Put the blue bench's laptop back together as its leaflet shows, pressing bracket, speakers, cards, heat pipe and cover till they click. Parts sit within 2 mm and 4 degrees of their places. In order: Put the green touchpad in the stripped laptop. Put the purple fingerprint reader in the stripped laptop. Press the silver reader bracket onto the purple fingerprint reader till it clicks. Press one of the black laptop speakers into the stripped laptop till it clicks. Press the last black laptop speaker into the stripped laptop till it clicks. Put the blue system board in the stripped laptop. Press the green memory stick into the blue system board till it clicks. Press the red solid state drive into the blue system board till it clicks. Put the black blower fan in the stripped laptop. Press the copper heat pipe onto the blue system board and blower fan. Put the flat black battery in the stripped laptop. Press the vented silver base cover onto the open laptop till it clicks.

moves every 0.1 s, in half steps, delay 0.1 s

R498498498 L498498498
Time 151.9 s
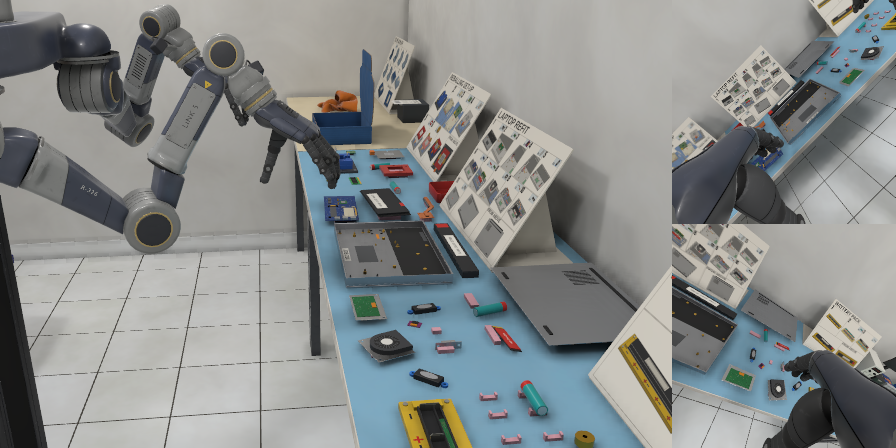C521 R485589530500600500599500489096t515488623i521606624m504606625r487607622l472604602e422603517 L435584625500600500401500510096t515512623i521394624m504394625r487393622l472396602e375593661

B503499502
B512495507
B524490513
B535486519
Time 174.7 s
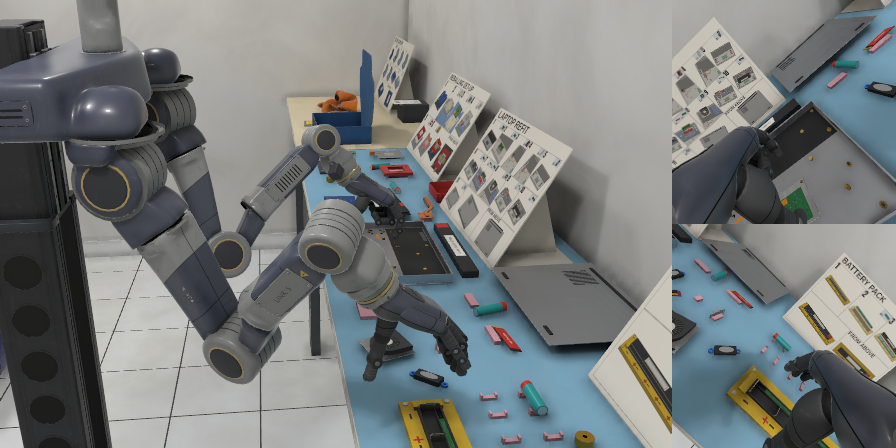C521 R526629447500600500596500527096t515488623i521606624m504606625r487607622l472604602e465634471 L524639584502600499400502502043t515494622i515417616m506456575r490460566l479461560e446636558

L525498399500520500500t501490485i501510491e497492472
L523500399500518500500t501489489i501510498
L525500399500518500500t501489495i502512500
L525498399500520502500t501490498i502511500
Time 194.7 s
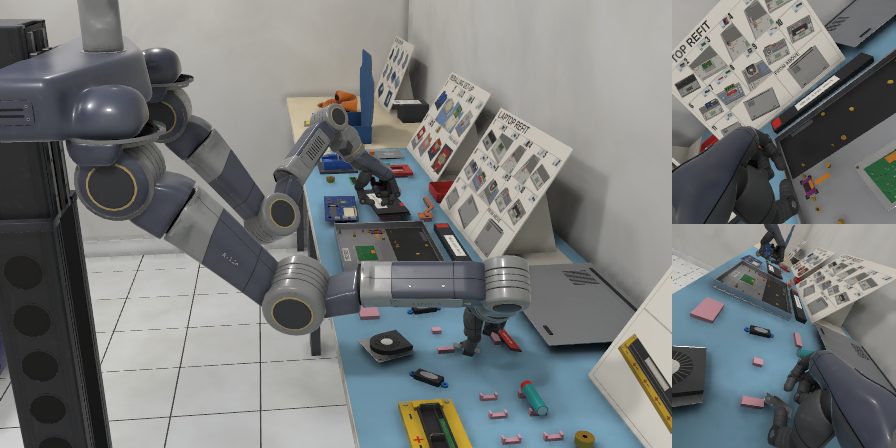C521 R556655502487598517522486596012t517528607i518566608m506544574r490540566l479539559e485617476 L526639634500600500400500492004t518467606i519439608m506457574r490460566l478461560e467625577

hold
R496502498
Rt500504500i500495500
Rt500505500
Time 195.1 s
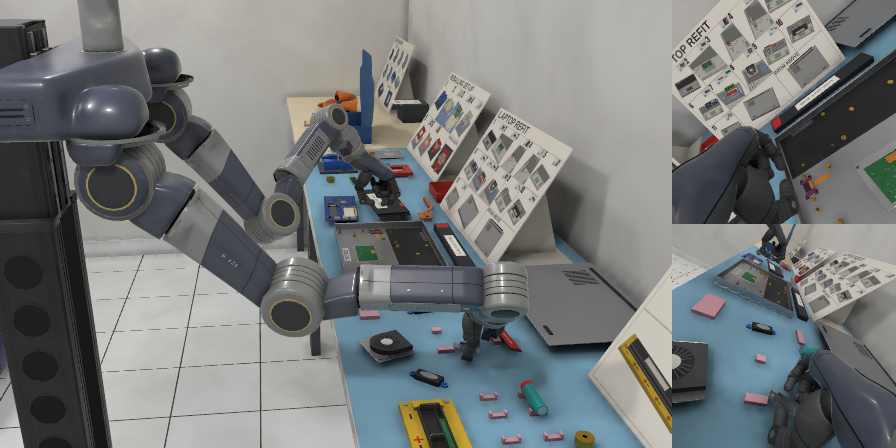C521 R556656502487598517522486597011t518529607i518565608m506544574r490540566l479539559e485618476 L526639634500600500400500492004t518467606i519439608m506457574r490460566l478461560e467625577

R498498500i500495500
Ri501494500
Rt500501500
Rt500502500i501494500
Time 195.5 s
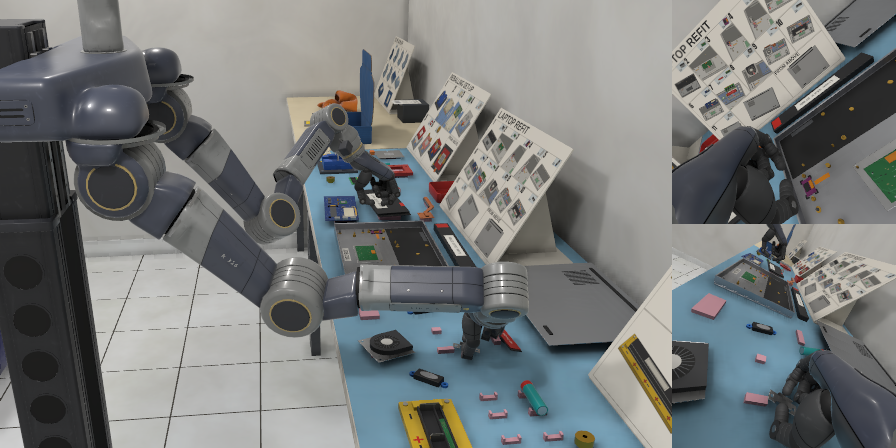C521 R556656502487598517522486597003t518533607i518559609m506544574r490540566l479539559e485617476 L526639634500600500400500492004t518467606i519439608m506457574r490460566l478461560e467625577

Rt500499499i500498499r500500499
Rt500501498i500497497m500500497r500500497l500500498
Rt500502498
Rt501504498i501496498m500500497r500500497l501500497
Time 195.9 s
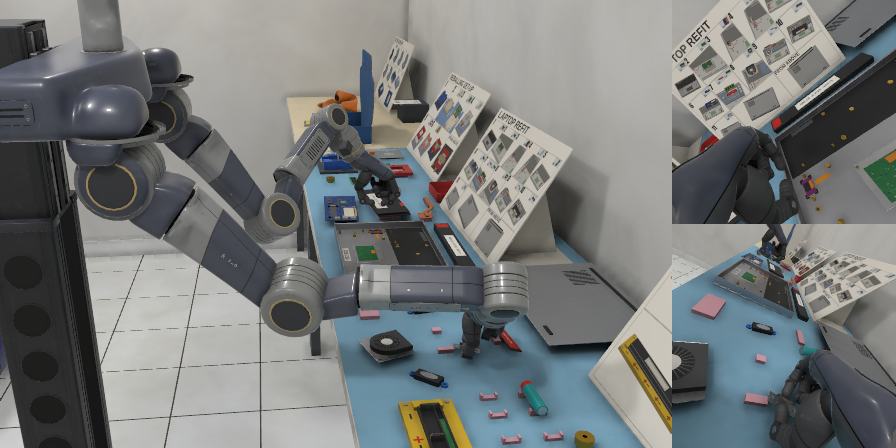C521 R556656502487598517522486597004t518532606i518558608m506544573r490540565l479539558e485617476 L526639634500600500400500492004t518467606i519439608m506457574r490460566l478461560e467625577

Rm500500497r500500497
Rt500503499m500500497r500500497l501500498
Rm500500497l500501498
hold
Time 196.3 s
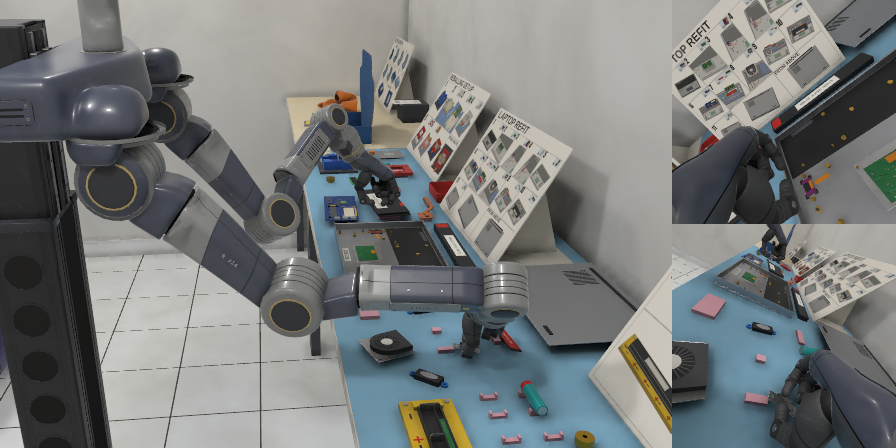C521 R556656502487598517522486597003t518533607i519558608m506544569r490540561l479539555e485617476 L526639634500600500400500492004t518467606i519439608m506457574r490460566l478461560e467625577

Rt500503498m500500498r500501498l500501499
hold
R500500500
hold
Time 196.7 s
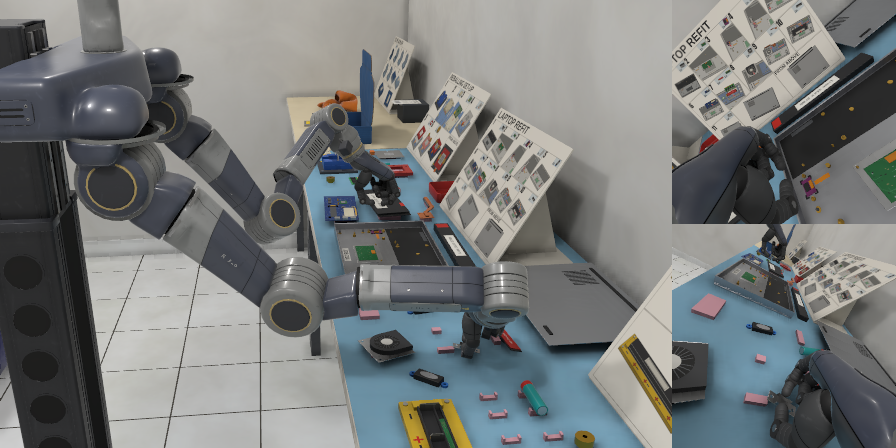C521 R556656502487598517522486597003t518533607i519558608m506544567r490541559l479540554e485617476 L526639634500600500400500492004t518467606i519439608m506457574r490460566l478461560e467625577

hold
hold
R498488498
R498476498
R498458500
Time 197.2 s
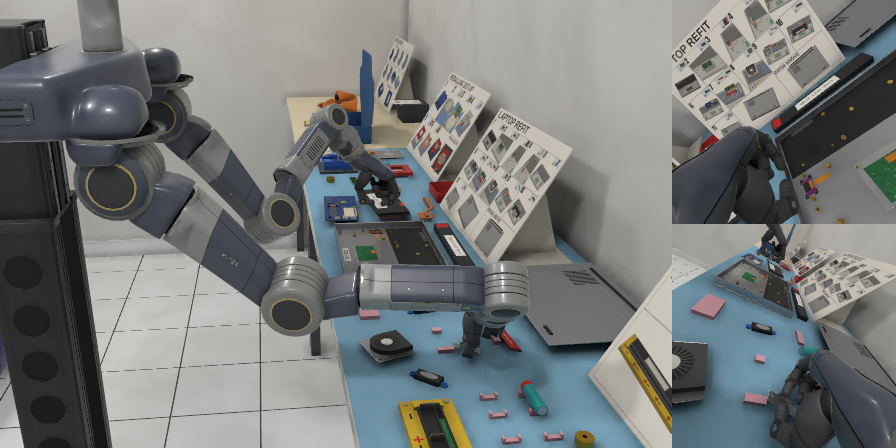C521 R556655502487598517522486597003t518533607i519558608m506544567r490541559l479540554e485617476 L526639634500600500400500492004t518467606i519439608m506457574r490460566l478461560e467625577

R498444500e511486511
R496438500
R496440500
R498454500
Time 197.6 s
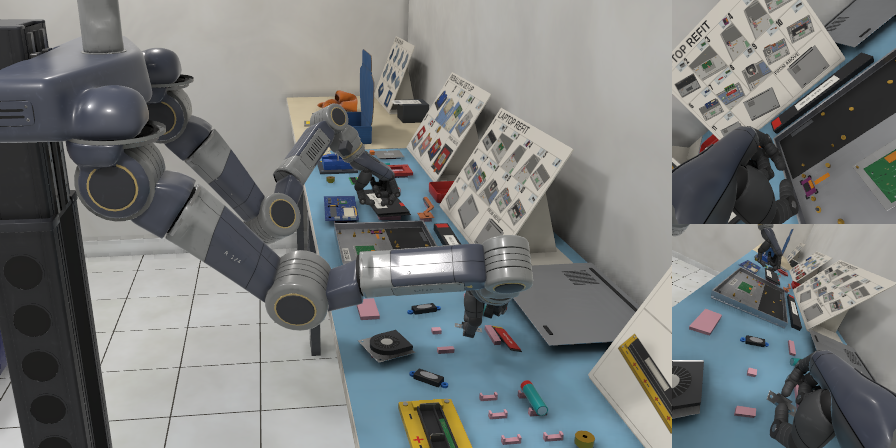C521 R556645502487598517522486596003t518533607i519558608m506544567r490541559l479540554e487615477 L526639634500600500400500492004t518467606i519439608m506457574r490460566l478461560e467625577

R498470500
R498486500
hold
hold
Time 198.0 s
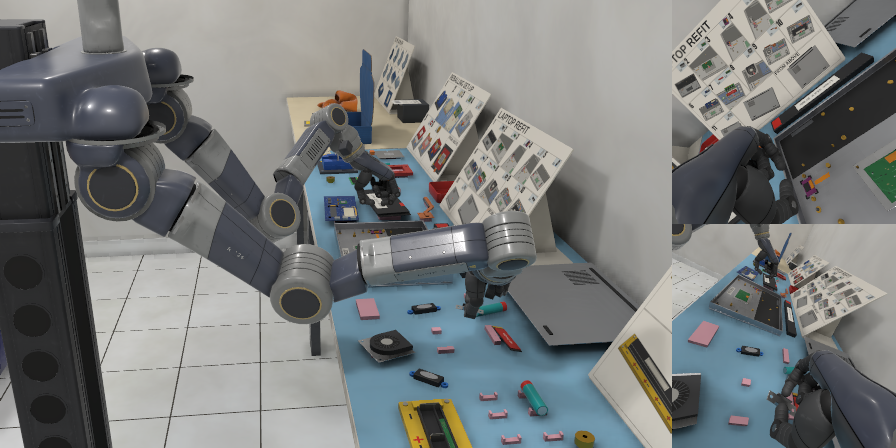C521 R556638502487598517522486596003t518533607i519558608m506544567r490541559l479540554e488613478 L526639634500600500400500492004t518467606i519439608m506457574r490460566l478461560e467625577

R496498498 B500501500
B503507500
B507519500
B511532499
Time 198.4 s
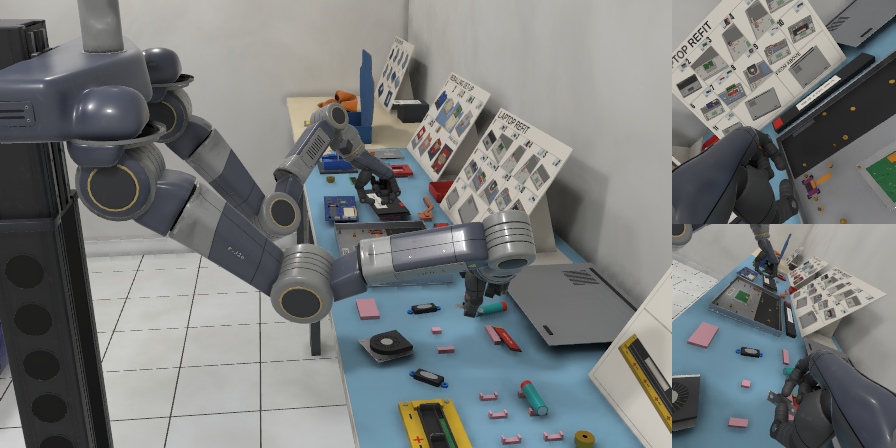C521 R556637503487598517522486596003t518533607i519558608m506544567r490541559l479540554e488613479 L526638635500600500400500492004t518467606i519439608m506457574r490460566l478461560e468625579

B515542499
B519550499
B520555499
B520556499
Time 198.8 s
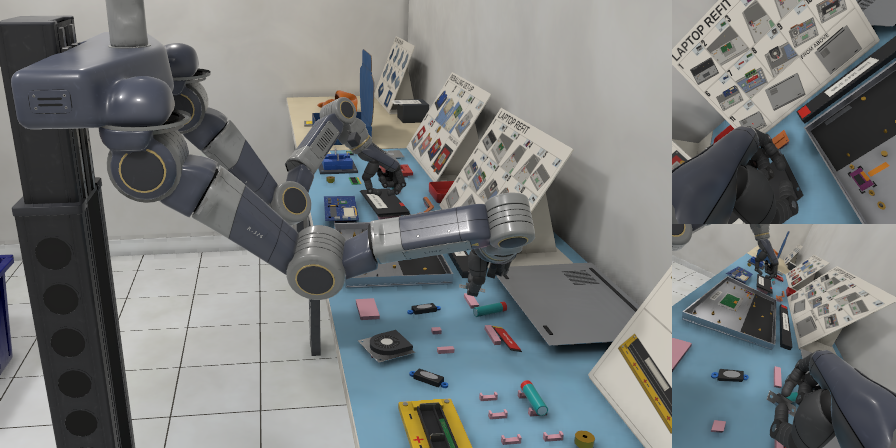C521 R563638528487598517523486596003t518533607i519558608m506544567r490541559l479540554e495613503 L533639660500600500400500492004t518467606i519439608m506457574r490460566l478461560e474625603

B519553499
B517546499
B513537499
B509526499
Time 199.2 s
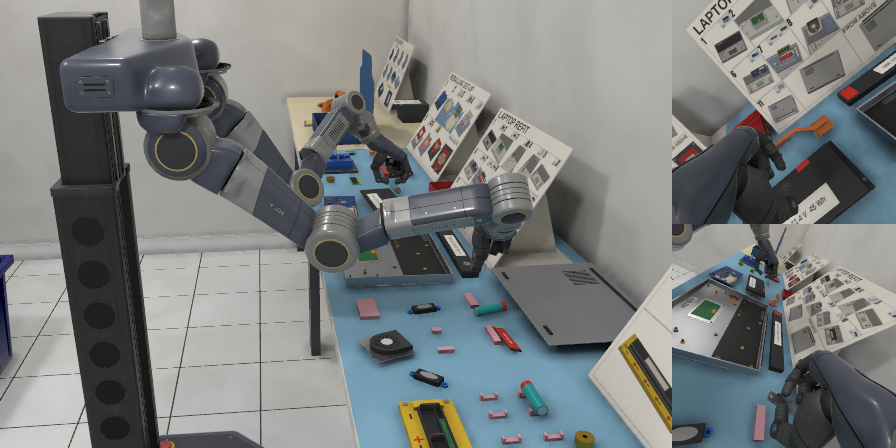C521 R567638548487598517523487596003t518533607i519558608m506544567r490541559l479540554e499613521 L538639680500600499400500492004t518467606i519439608m506457574r490460566l478461560e479625621

B505513500
hold
hold
hold
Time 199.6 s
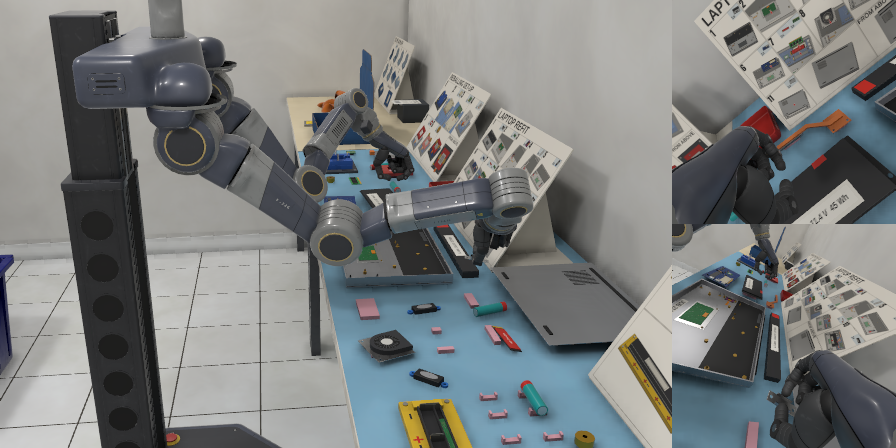C521 R569638551487598517523486596003t518533607i519558608m506544567r490541559l479540554e501613528 L540638684500600500400500492004t518467606i519439608m506457574r490460566l478461560e481625628

hold
hold
hold
hold
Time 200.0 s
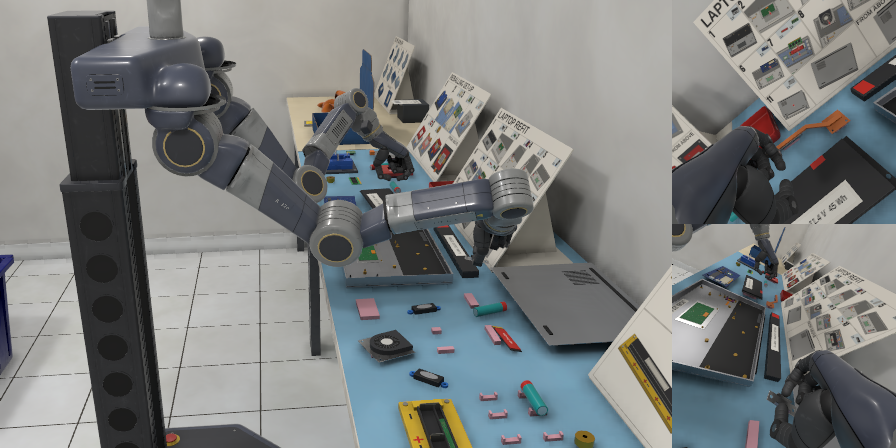C521 R569638552487598517523486596003t518533607i519558608m506544567r490541559l479540554e501613528 L540639684500600500400500492004t518467606i519439608m506457574r490460566l478461560e481625628

hold
R491500510 L490494508500502500500
R481500529500498498500 L481490521500504500500
R470502552500494496500 L466486536500506500500
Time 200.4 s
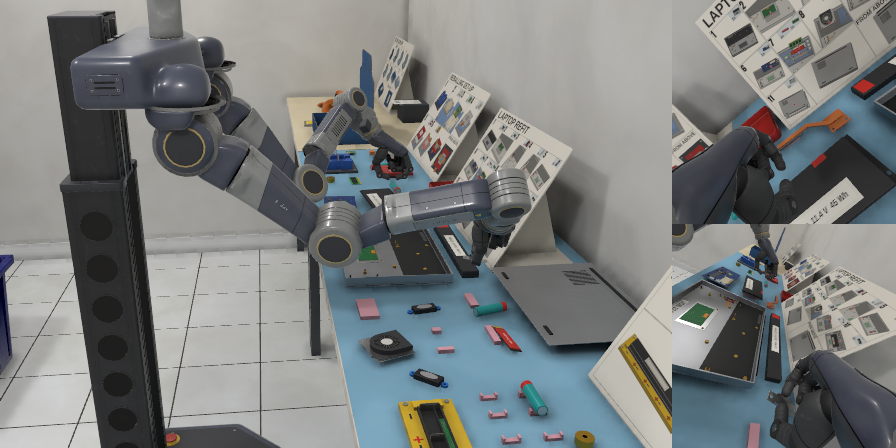C521 R568638554487598517523486596003t518533607i519558608m506544567r490541559l479540554e500614529 L538638685500600500400500493004t518467606i519439608m506457574r490460566l478461560e481625629

R459502570500492496500 L454480550500510500500
R452504582500492496500 L445474563500512500500
R448506589500492496500 L441470569500512500500
R446506593500490494500 L443472565500512500500
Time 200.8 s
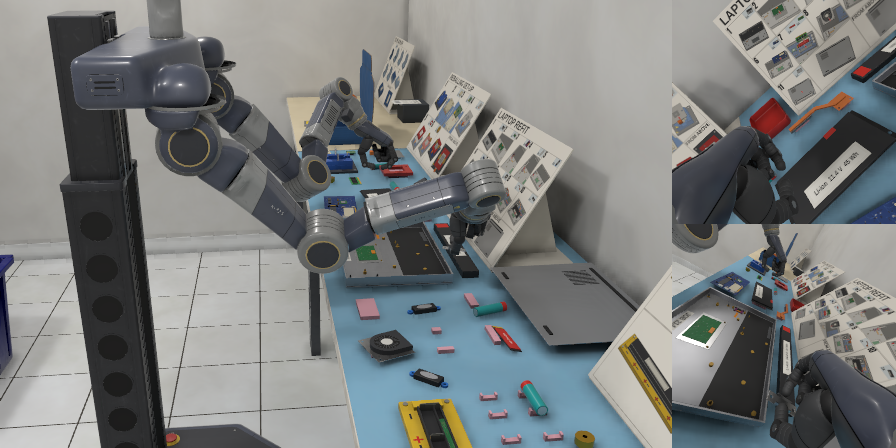C521 R557639573490598516516486598003t518533607i519558608m506544567r490541559l479540554e492622538 L527633700500600500400500502004t518467606i519439608m506457574r490460566l478461560e483621642

R446504593502490494500 L451476554500510500500
R446504591502490496500 L464484538500508500500
R448504591500490496500 L477488523
R448504591500490494500 L489492511500502500500
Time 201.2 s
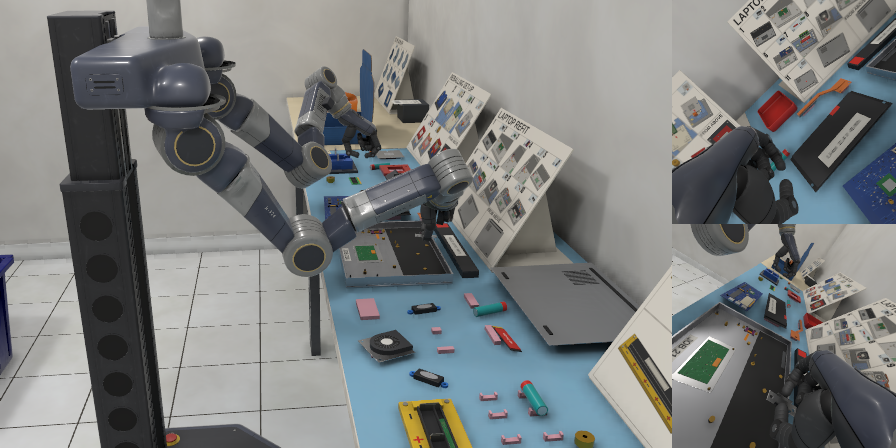C521 R546640594493599515507486599003t518533607i519558608m506544567r490541559l479540554e484626545 L518629709500600500400500508004t518467606i519439608m506457574r490460566l478461560e483617651

R446506591502492494500
R446506591502492494500
R448504591500490494500
R448504593500490496500e480496535
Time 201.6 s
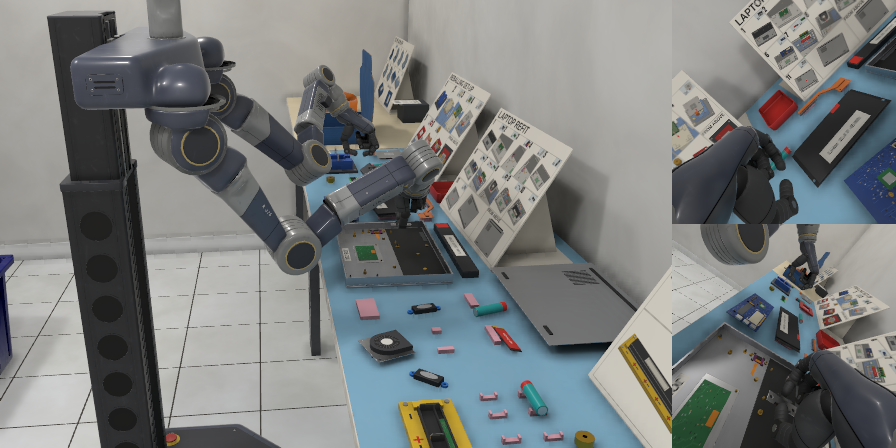C521 R536641612496599514501486599003t518533607i519558608m506544567r490541559l479540554e479628549 L518629710500600500400500509004t518467606i519439608m506457574r490460566l478461560e483617652

R448506589500492496500
R456512574500492496500
R467520556502494496500
R481528529
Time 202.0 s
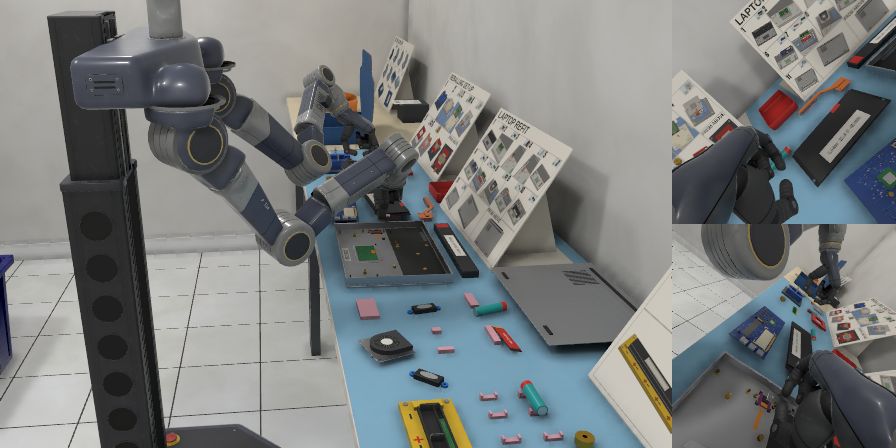C521 R526645632499599513493487599003t518533607i519558608m506544567r490541559l479540554e475627557 L518629710500600500400500509004t518467606i519439608m506457574r490460566l478461560e483617652

R492528506
R498516498
hold
hold
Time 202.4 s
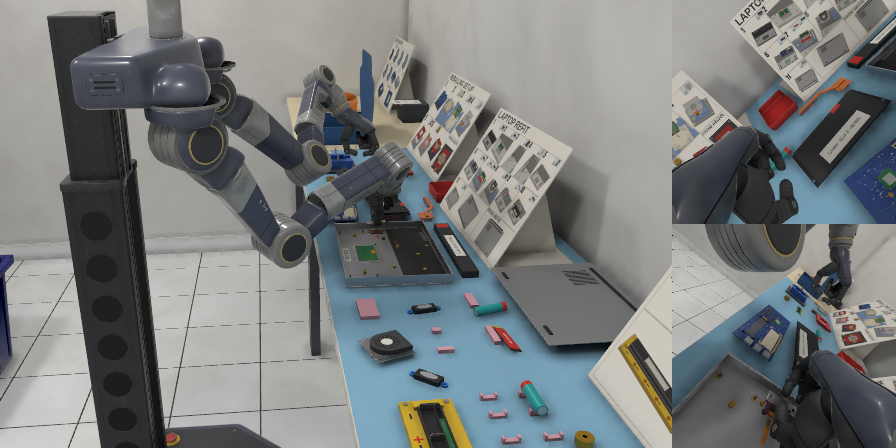C521 R525649633499599514493486599003t518533607i519558608m506544567r490541559l479540554e474628556 L518629709500600500400500509004t518467606i519439608m506457574r490460566l478461560e483617652

hold
hold
hold
R500498496
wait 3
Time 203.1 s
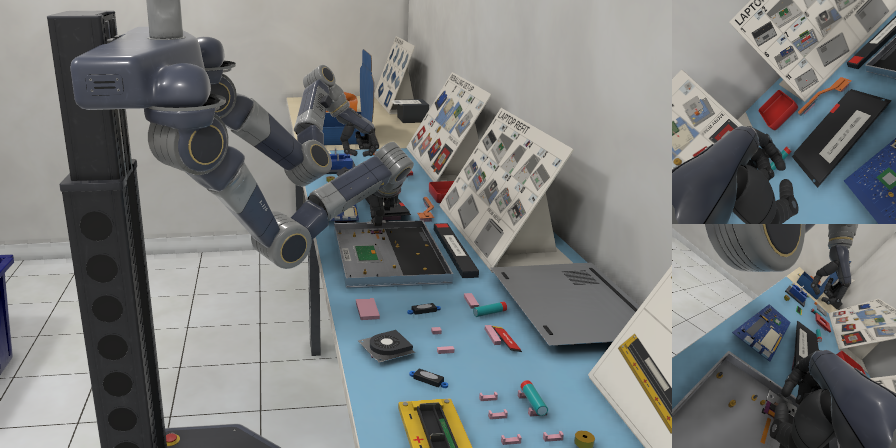C521 R525649633499599514493486599003t518533607i519558608m506544567r490541559l479540554e474628556 L518629710500600500400500509004t518467606i519439608m506457574r490460566l478461560e483617652

R498504498
R500512498500502498500
R500514498
R498512500
hold
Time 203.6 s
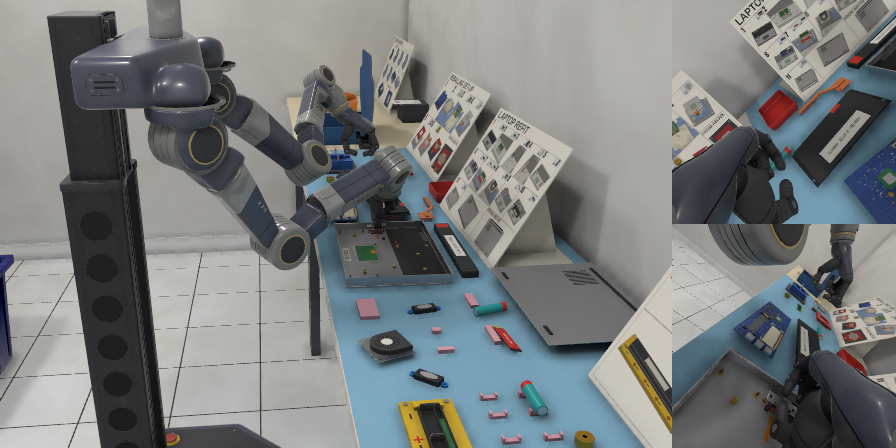C521 R525651633500599514494486599003t518533607i519558608m506544567r490541559l479540554e473629556 L518629710500600500400500509004t518467606i519439608m506457574r490460566l478461560e483617652

R498500498
hold
hold
R500500498
R500502498500498502500
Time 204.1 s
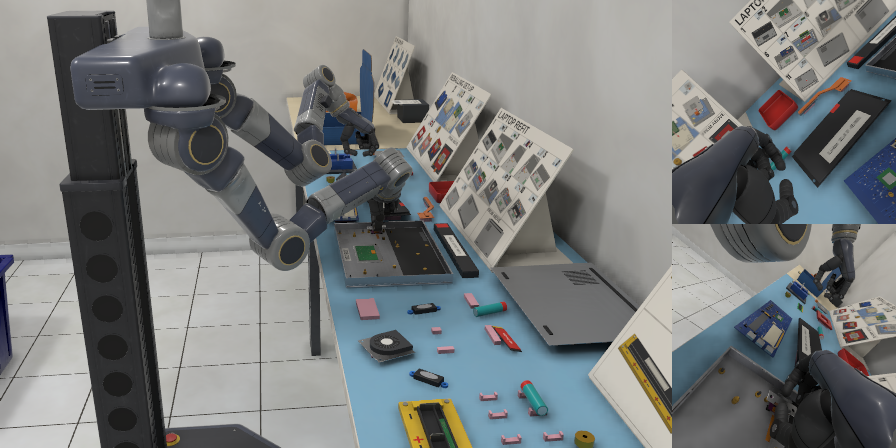C521 R525652633500599514494486599003t518533607i519558608m506544567r490541559l479540554e473629555 L518629710500600500400500509004t518467606i519439608m506457574r490460566l478461560e483617652

R500504498
R498508498i500497499r500501499 L498498498
Rt500501500i500499500r500501500
Rt500499500i500501500r500499500
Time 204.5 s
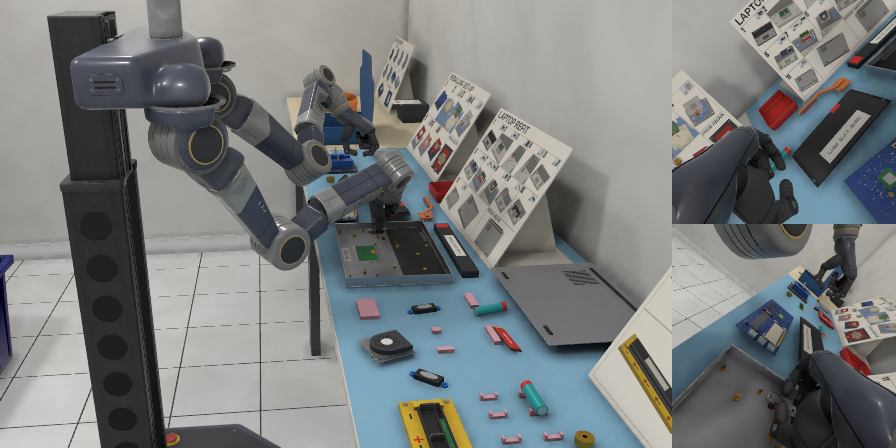C521 R525654633499599514493486599003t518533607i518558609m506544566r490541559l479540554e473629555 L518629710500600500400500509004t518467606i519439608m506457574r490460566l478461560e483617652

Rt500497500i500502499r500499500
Ri500503500
Rt499500500i500503500m500500503r500500502l500500502
Rt500501500m500500505r500499503
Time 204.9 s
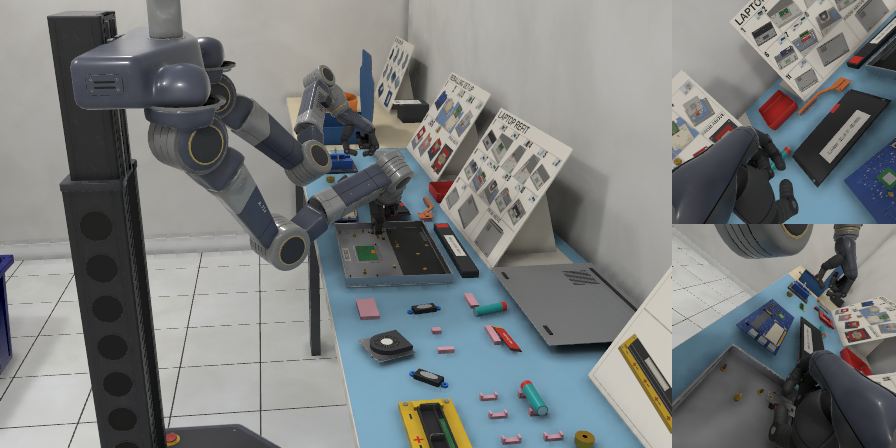C521 R525654633499599514493486599007t518531607i518561608m506544567r491540560l479540554e473629555 L518629710500600500400500509004t518467606i519439608m506457574r490460566l478461560e483617652

Rm500500506r500498503
Rr500500502l500500502
Rm500500503r500500502
Rl500500502
Rr500500502
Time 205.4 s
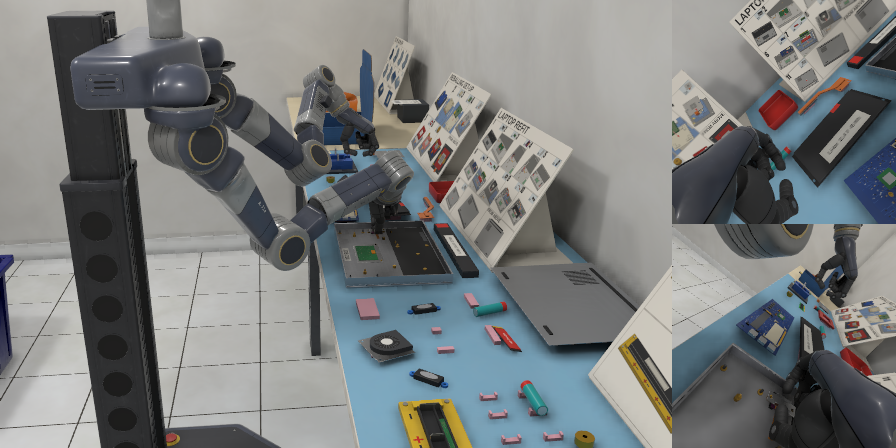C521 R525654633499599514493486599006t518532607i518562608m506544574r491539564l478540558e473629555 L518629710500600500400500509004t518467606i519439608m506457574r490460566l478461560e483617652

R498494498r499501502l500499502
R498488498t500504500i500495500
Rt500505500i500494500
R500496498i500494500
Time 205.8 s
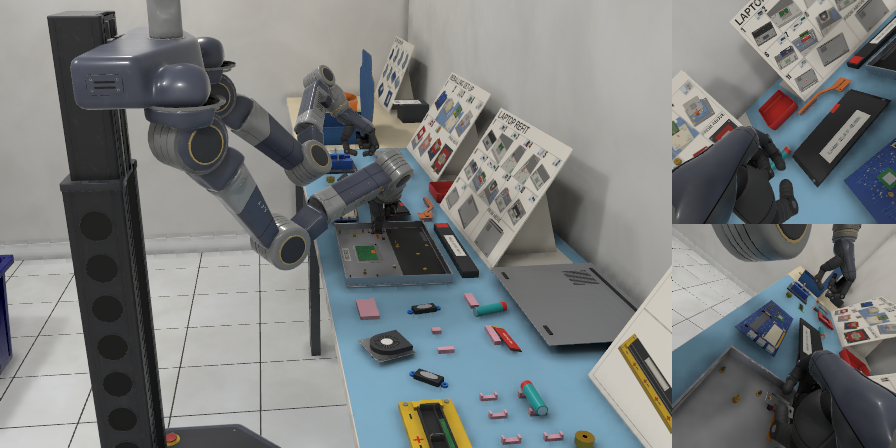C521 R525652633499599514493486599003t518534607i518559609m506544574r490540566l478539559e473629556 L518629710500600500400500509004t518467606i519439608m506457574r490460566l478461560e483617652

Ri501494499
Rt500501500i501494499
Rt500501500
Rt500503500i500498500
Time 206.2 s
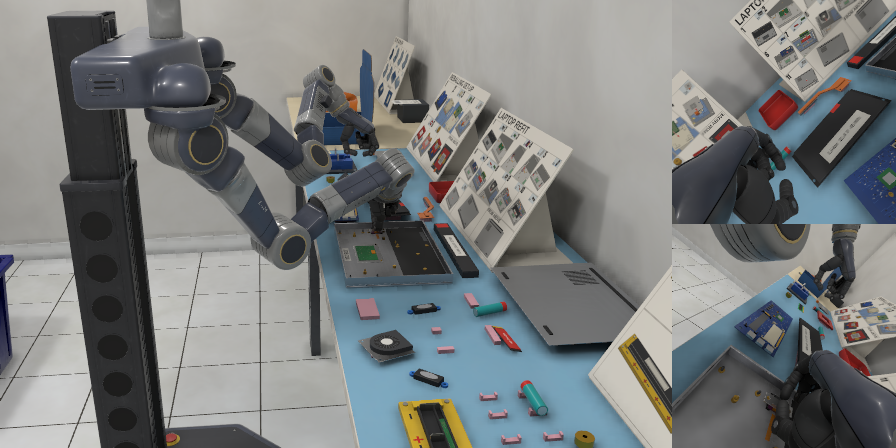C521 R525652633499599514493486599000t518537607i519552608m506544574r490540566l478539559e473628556 L518629710500600500400500509004t518467606i519439608m506457574r490460566l478461560e483617652

R502502500t500504500
R504504500500498500500t500505500
R504506500t500501499i500499499
R500508498t500503498i500496498m500500498r500500499l501500499
